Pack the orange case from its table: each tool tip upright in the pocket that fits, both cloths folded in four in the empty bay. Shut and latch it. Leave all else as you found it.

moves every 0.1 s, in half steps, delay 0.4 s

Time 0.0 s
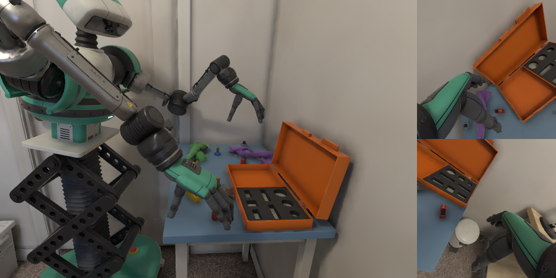C518 R500571353501600500600499493096t515488623i521606624m504606625r487607622l472604602e417465335 L538545465500600501400500507096t515512623i521394624m504394625r487393622l472396602e468541523

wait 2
Ri501500500r500489501l500498501
Ri502500500m501500500r500458494l502476507
Rm502500500r502436467l506446496
Rm502500500r503449447l507439468
Ri501500500r502476456l504462454
Rl502488463
Rl500500483
Ri500498501r500501495l501500494
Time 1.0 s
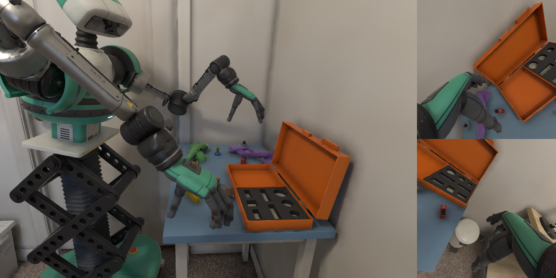C518 R500571353501600500600499493096t515488623i523605624m505606625r488563614l474578609e417465335 L538545465500600501400500507096t515512623i521394624m504394625r487393622l472396602e468541523

R501500504500502500500t500506501i500491501m500494500
R503500510500506500500t500511501i500486501m500488500
R505500519500514500500t500511501i500488500m500488500r500500499
R510502530500520500500t500513500i500490499m500488500
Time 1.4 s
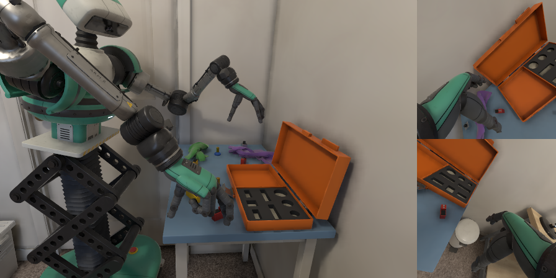C518 R500571353501600500600499493096t515488623i524605624m506606625r490539570l479539562e417465335 L538545465500600501400500507096t515512623i521394624m504394625r487393622l472396602e468541523

R514502538500526500500t500513500i500489500m500488500
R515502541500530500500t500513500i500488500m500488500
R514502544500530500500t500513500i500488500m500488500
R516502543498530501500t500510500i500495500m500489500
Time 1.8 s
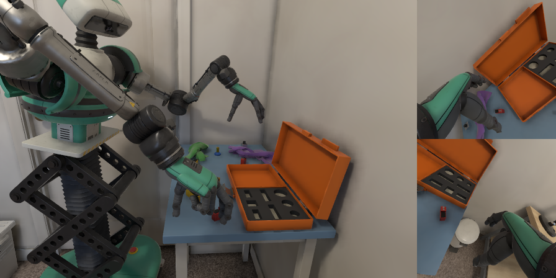C518 R500571355501600500599499488081t515498624i524592626m506596625r490540566l479539559e417467334 L538545465500600501400500507096t515512623i521394624m504394625r487393622l472396602e468541523

R516502543498530501500t500503500i500496500m500495500
R516502543500528500500t500502500m500497500
R516502543500528500500e553510527
R516502543500530500500t500506499i500497499m500496499r500500498l500500499e549522522
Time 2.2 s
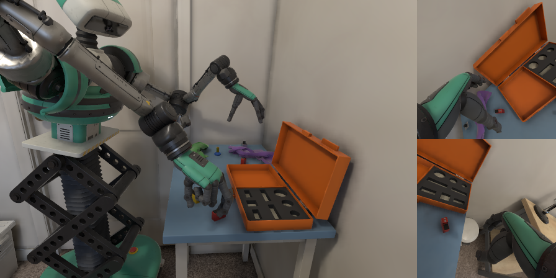C518 R503572364500600500594500467052t515513624i524578625m506581625r490540566l479539559e424471334 L538546465500600501400500507096t515512623i521394624m504394625r487393622l472396602e468541523

R515504541500530500500t500501500i500499500m500499500r500500499l500501500e550526524
R513504542500528500500t500506499i500497499m500497499r500500499l500500499e548528526
R516502543499528498500t500499500i500501500m500501500r500500501l500500501e546528527
R513508540500530500500e548532531
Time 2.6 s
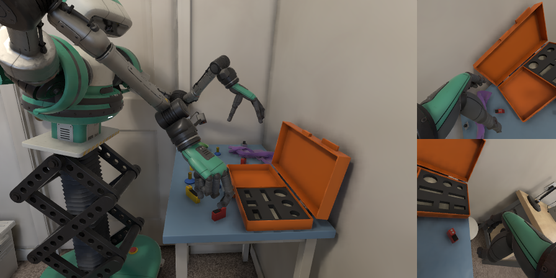C518 R507573373500600500585500447042t515518624i523574625m506575625r490540566l479539559e436472341 L538545465500600501400500507096t515512623i521394624m504394625r487393622l472396602e468541523

R511520534500528500500i500502501e545538529
R507534525500526500500e541538528
R504538514500522500500e530532521
R501532504500514500500
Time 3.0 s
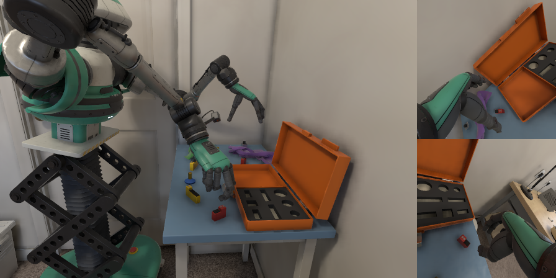C518 R510573382500600500571500430035t515522624i523572625m506573625r490540565l479539559e446477346 L538545465500600501400500507096t515512623i521394624m504394625r487393622l472396602e468541523

R500522500500508500500
hold
L498498501
hold
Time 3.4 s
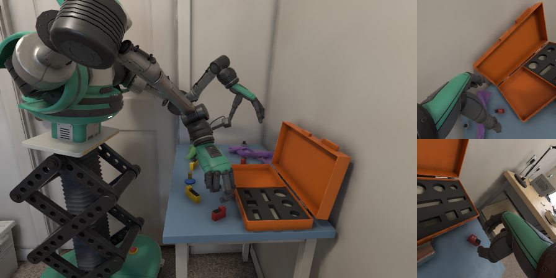C518 R512580388500600500556500417039t515520624i524574626m506574625r490540566l478539560e455485352 L538546465500600501400500507096t515512623i521394624m504394625r487393622l472396602e467541523

Ri500499500
R500502500
R502508499500498500500t500505500i500497500m500498500r500500499l500500499
R504518499t500502501i500497500r501500500l501500500
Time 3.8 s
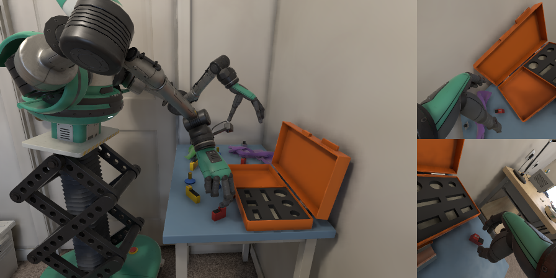C518 R512582388500600500553500415039t515520624i524574626m506574625r490540566l478539560e456487353 L538545465500600501400500507096t515512623i521394624m504394625r487393622l472396602e468541523

R504526499500498500500t500502500i500498500m500499500r500500499
R504530501t500507499i500495499m500496499r500500498l501500499
R502530501t500501500i500499500m500500501r499500500l500500501e506524500
R500524500t500506499i500497499m500498500r500500499l500500499e503522497
R500516500t500497501i500502501m500500501r500500501l500500501e501514498
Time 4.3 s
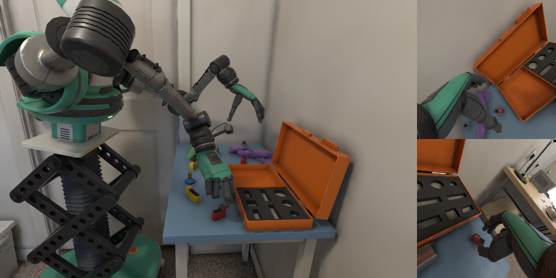C518 R512584388500600500554500416035t515522624i523571626m506573625r490540566l478539559e457488354 L538545465500600501400500507096t515512623i521394624m504394625r487393622l472396602e467541523

R500508500i500502500r500500501
hold
hold
hold
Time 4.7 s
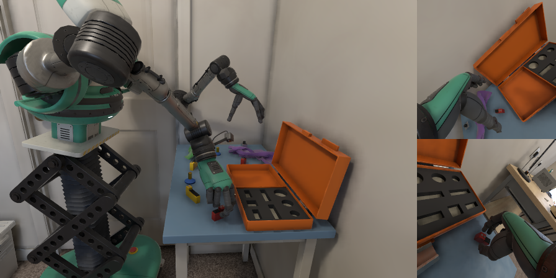C518 R513591388499600500554500416029t515526624i523569625m506571625r490540565l479539559e458492354 L538545465500600501400500507096t515512623i521394624m504394625r487393622l472396602e467541523

Rt500505500i500497500m500496500
Rt500506500i500496500m500495500
Rt500506500m500495500
Rt500505500i500496500m500495500
Rt500505500i500496500m500495500
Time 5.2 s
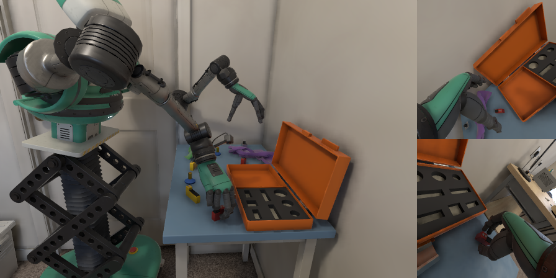C518 R513592388500600500554500416032t515523625i524570625m506570625r490540566l479539560e459493354 L538545465500600501400500507096t515512623i521394624m504394625r487393622l472396602e467541523

Rt500505500i500496500m500495500
Rt500505500i500496500m500494500
Rt500501499i500496500m500499499
Ri500495500
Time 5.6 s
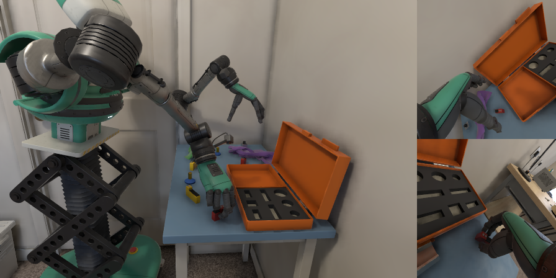C518 R513592388500600500554500416021t515530625i524566625m506565626r490540566l479539560e459493354 L538545465500600501400500507096t515512623i521394624m504394625r487393622l472396602e467541523

Rt500507498i500499499m500497498
Rt501513497i499498499m500494498r500500498l500500498
Rt502518495i499496498m500492497r500500497l501500497
Ri499494498m500491497
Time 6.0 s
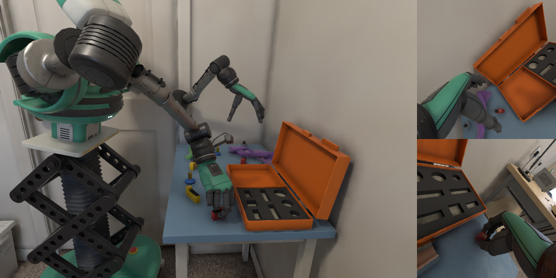C518 R513592388500600500554500416013t515533625i524562625m506561626r490540566l479539560e459493354 L538545465500600501400500507096t515512623i521394624m504394625r487393622l472396602e467541523

Rt501515495i499493498r500500497l501501497
Rr500500497
Rl500500498
Rr500500497l500500498
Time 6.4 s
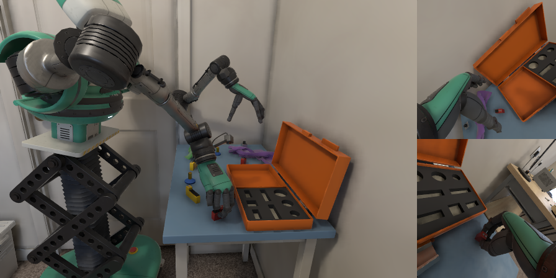C518 R513592388500600500554500416012t516535624i523562625m506561625r490540564l479539558e459493354 L538545465500600501400500507096t515512623i521394624m504394625r487393622l472396602e467541523

hold
Rr500501497l500501498
hold
hold
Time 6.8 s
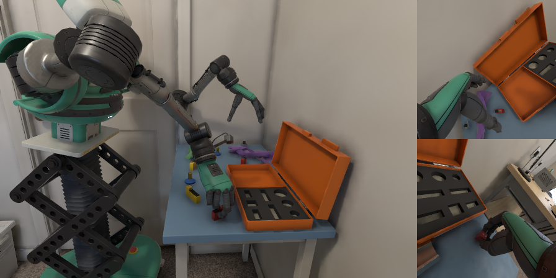C518 R513592388500600500554500416011t516535624i523562625m507560626r490540560l479540555e459493354 L538545465500600501400500507096t515512623i521394624m504394625r487393622l472396602e467541523

R500490500r500501498l500501498
R500478500500498500500
R500462500
R502452501500496500500r499502499
R508458500500490500500
R514470498500484500500
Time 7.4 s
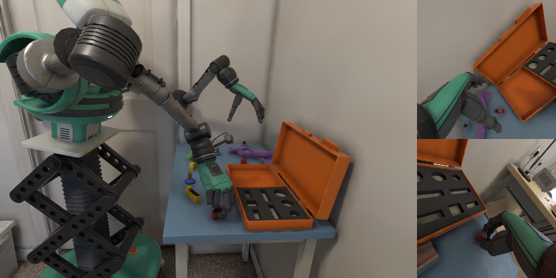C518 R513591388500600500554500416011t516535624i523562625m507560626r490541557l478541552e459493354 L538545465500600501400500507096t515512623i521394624m504394625r487393622l472396602e467541523

R520484499500476500500
R524494498500470500500
R526498495502468499500
R524498496502468499500
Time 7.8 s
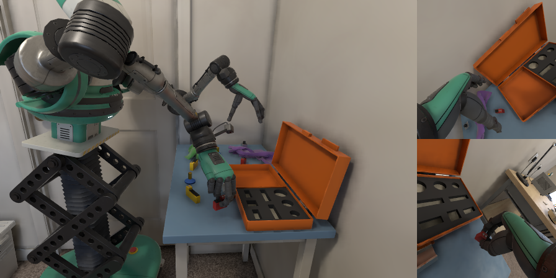C518 R514583388500600500558500418011t516535624i523562625m507560626r490543556l478541551e456488352 L538545465500600501400500507096t515512623i521394624m504394625r487393622l472396602e467541523

R524498498500470500500
R524498498500470500500
R526500497500468500500
R526500497501468498500
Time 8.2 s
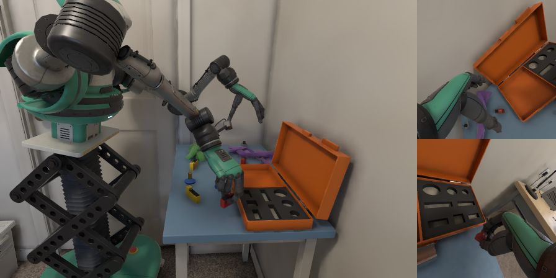C518 R519581387500600500573500432011t516535624i523562625m507560626r490543556l478541551e454487350 L538545465500600501400500507096t515512623i521394624m504394625r487393622l472396602e467541523

R524500496501470498500
R524498496500470500500
R526498497500468500500
R526498497502468499500
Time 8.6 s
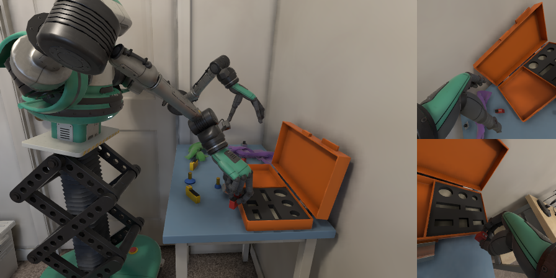C518 R524581387499600500587500451011t516535624i523562625m507560626r490543556l478541551e452486348 L538545465500600501400500507096t515512623i521394624m504394625r487393622l472396602e467541523

R524500498502470499500
R524498498500470500500
R524500498500470500500
R524500498502470499500
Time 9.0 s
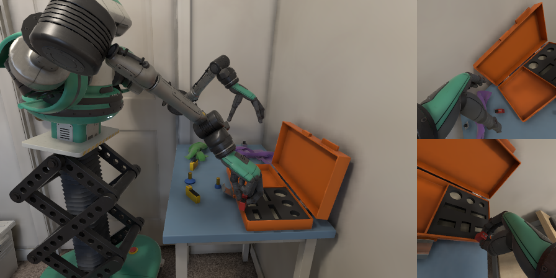C518 R530580386500600500596500472011t516535624i523562625m507560626r490543556l478541551e451487346 L538545465500600501400500507096t515512623i521394624m504394625r487393622l472396602e467541523

R518506497500476500500
R512510497500484500500
R506512498499492498500
R502510499
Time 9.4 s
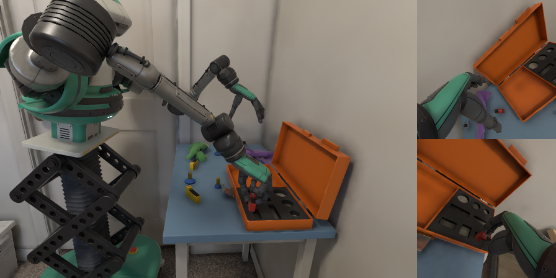C518 R535581385500600500600500495011t516535624i523562625m507560626r490543556l478541551e451487346 L538545465500600501400500507096t515512623i521394624m504394625r487393622l472396602e467541523

R500506500
R500500500502500499500
hold
R500498500500500500500
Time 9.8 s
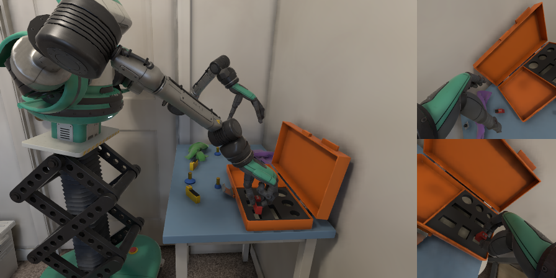C518 R538583385500600500600500508011t516535624i523562625m507560626r490543556l478541551e452488347 L538545465500600501400500507096t515512623i521394624m504394625r487393622l472396602e467541523

R500500500
R500502500498498499500
R499502498498496499500
R498504499497496497500
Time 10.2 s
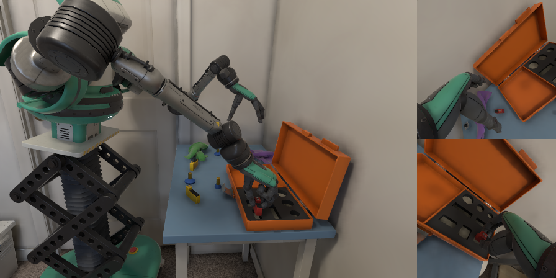C518 R538583385500600500600500508011t516535624i523562625m507560626r490543556l478541551e452489347 L538545465500600501400500507096t515512623i521394624m504394625r487393622l472396602e467541523

R498504499497496495500
R498504499497496497500
R499504498497496497500
R500502500
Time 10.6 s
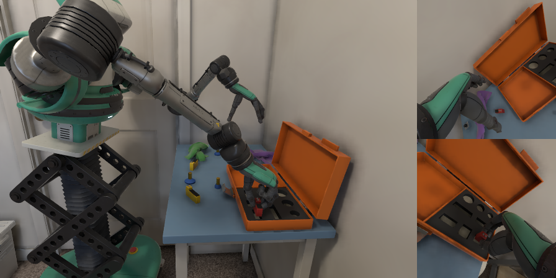C518 R539584385501600499599499510011t516535624i523562625m507560626r490543556l478541551e452489347 L538545465500600501400500507096t515512623i521394624m504394625r487393622l472396602e467541523

hold
hold
hold
R498500501
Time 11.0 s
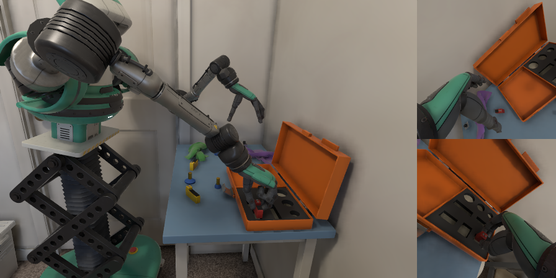C518 R538585384504600496599496513011t516535624i523562625m507560626r490543556l478541551e452490347 L538545465500600501400500507096t515512623i521394624m504394625r487393622l472396602e467541523

R498502501
R498504499
R499506498
R500508500
R501508502t500514496
R500506500
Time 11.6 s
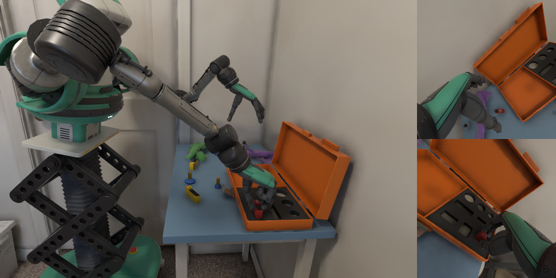C518 R538585384504600496599496513011t516535624i523562625m507560626r490543556l478541551e452490346 L538545465500600501400500507096t515512623i521394624m504394625r487393622l472396602e467541523

R498504501
R498502501
hold
hold
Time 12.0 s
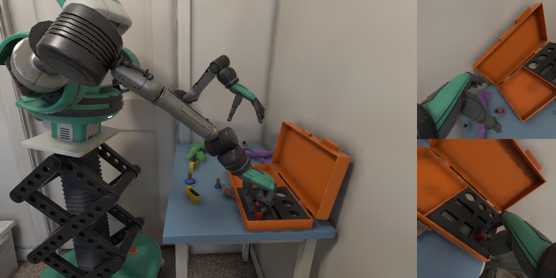C518 R538587384504600496599496513011t516535625i523561625m507560626r490543556l478541551e452491347 L538545465500600501400500507096t515512623i521394624m504394625r487393622l472396602e467541523

Rt500511497i500495499m499494498
Rt500504499i500498499m500498499
Rt500499500i500501500m500501500
Rt500499500
Rt500498500i500502500m500502500
Rt500498500i500503500m500502500
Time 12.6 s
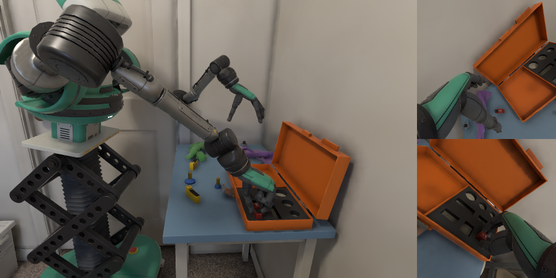C518 R538588384504600496599496513011t516534625i524561625m507560626r490543556l478541551e453491347 L538545465500600501400500507096t515512623i521394624m504394625r487393622l472396602e467541523

Rt500494500i500506500m500505500r500499501l500499501
Rt500493499i500506500m500506499r500499502
Ri500503500r500498506l501498505
Rr500499504l501499504
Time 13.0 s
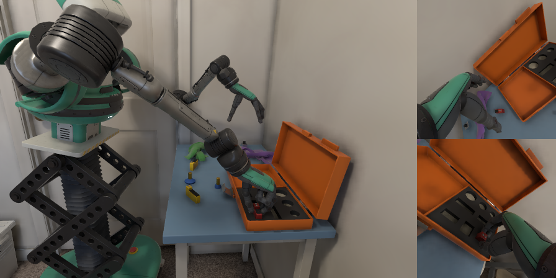C518 R538588384504600496599496513015t515532625i524563625m507562626r490543556l478541551e453491347 L538545465500600501400500507096t515512623i521394624m504394625r487393622l472396602e467541523

Rt500499500r500499507l501498504
Rl500500504
Rr500499504
Rr500500502l501500502
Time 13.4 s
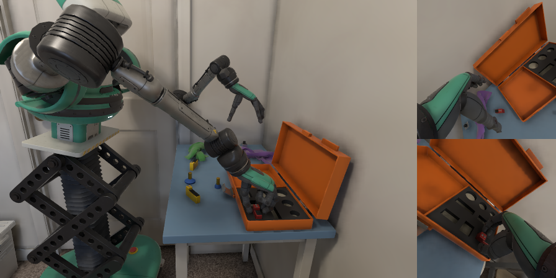C518 R538587384504600496599496513028t515526624i524569625m507568625r490542558l478540553e453491347 L538545465500600501400500507096t515512623i521394624m504394625r487393622l472396602e467541523

Rl501500501
R500498500t500498500i500503500m500503500
R500490500
R500478500
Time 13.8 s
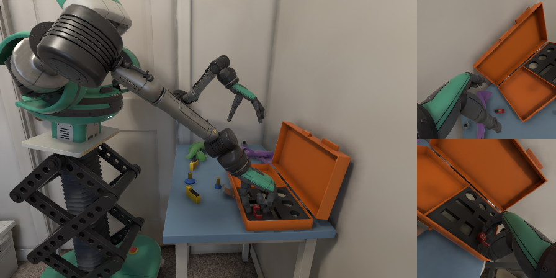C518 R538587384504600496599496513029t515525624i524568625m507569625r490540565l478539558e453491347 L538545465500600501400500507096t515512623i521394624m504394625r487393622l472396602e467541523

R498462501
R495452503500498500500
R482454511501494502500
R468462519501490502500
R450478530501486502500
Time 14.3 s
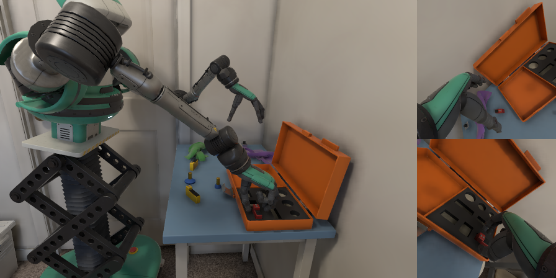C518 R538585384504600496599496513033t515523624i524571625m507571625r490540566l479539559e452490346 L538545465500600501400500507096t515512623i521394624m504394625r487393622l472396602e467541523

R436492540501482502500e471494475
R427498544501480504500
R425500545503478503500
R423500545503478503500
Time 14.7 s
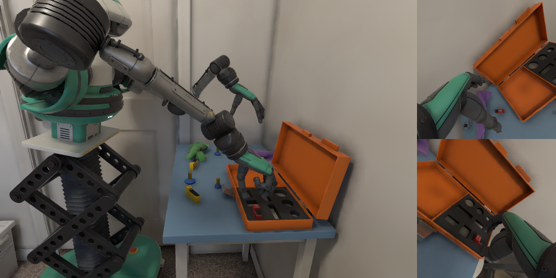C518 R535576387504600497598497517034t515523624i524571625m507572625r490540566l479539559e448484344 L538545465500600501400500507096t515512623i521394624m504394625r487393622l472396602e467541523

R424500547501478504500
R424500547501478504500
R427502544503478503500
R432508541503480503500
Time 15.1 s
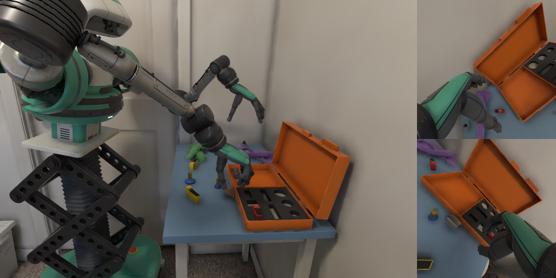C518 R520575396503600498595498531034t515523624i524571625m507572625r490540566l479539559e442483339 L538545465500600501400500507096t515512623i521394624m504394625r487393622l472396602e468541523

R439514535501482504500
R455524524501482502500
R468532513501484502500
R483528505501490502500
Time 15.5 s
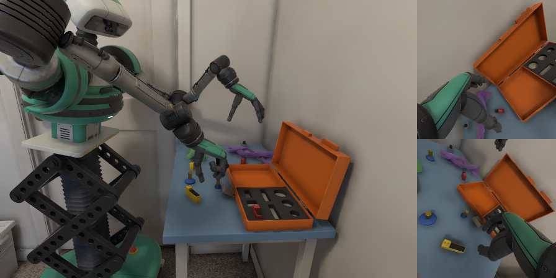C518 R504575406502600499589499546034t515523624i524571625m507572625r490540566l479539559e438483336 L538545465500600501400500507096t515512623i521394624m504394625r487393622l472396602e468541523

R490520503500494500500
R496510501
hold
hold
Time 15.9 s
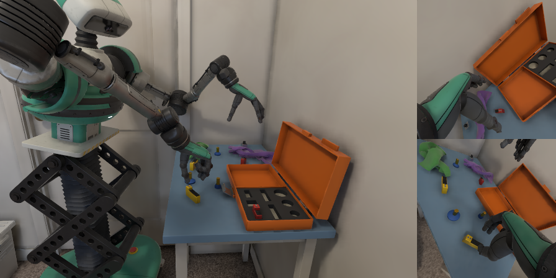C518 R493580411500600500582500557034t515523624i524571625m507572625r490540566l479539559e438486335 L538545465500600501400500507096t515512623i521394624m504394625r487393622l472396602e467541523

R500504500t500501500i500498500m500498500
R499512502t500505499m500499500
R497520503t500501500m500499500
R497526503t500504500i500499500m500499500e514510507
